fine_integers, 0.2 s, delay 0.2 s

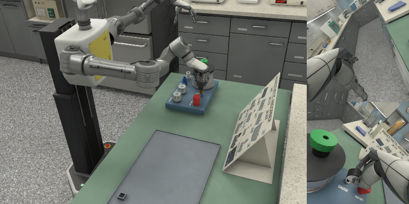R 647 63 122, 5 -6 -100, 99 -14 6, 9, tips 16 32 134, 22 65 136, 7 49 67, -11 47 60. L 443 540 274, -1 -1 -100, -93 -36 1, 104, tips 9 10 133, 25 -112 135, 7 -113 135, -11 -113 131. Base. Camera 888 -1304 954, -29 77 -56, 95 31 -7
64727,6254,12165,23199,20065,-4,881,1554,3212,13401,2177,6538,13565,728,4889,6728,-1064,4672,6041,44317,53997,27438,25850,-17720,-17,10370,877,991,13309,2491,-11246,13485,652,-11257,13531,-1135,-11325,13128,0,0,0

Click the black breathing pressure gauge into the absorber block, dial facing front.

64561,6014,12258,23210,20068,-31,0,1942,6044,12400,2148,3891,12413,724,4855,6763,-1062,4605,6068,44337,53990,27450,25855,-17723,-24,10370,877,990,13309,2491,-11246,13485,653,-11256,13531,-1135,-11324,13128,4,-1,-2
